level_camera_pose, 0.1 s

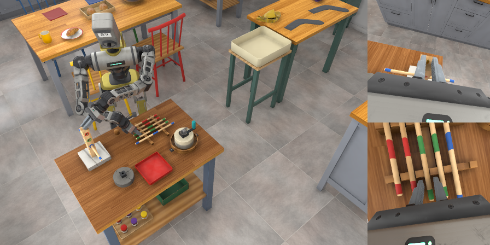R -336 1544 1344, 50 85 17, 60 -20 -78, 24. L -585 1289 1177, -67 54 -51, -60 0 80, 14. Base. Camera 2349, -2 73 68, 100 3 0
R416886586550585517560480422024 L354822544433554449440500580014 B500500500

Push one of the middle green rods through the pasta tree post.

R416886586550585516559480422024 L354825544434556450440500580014
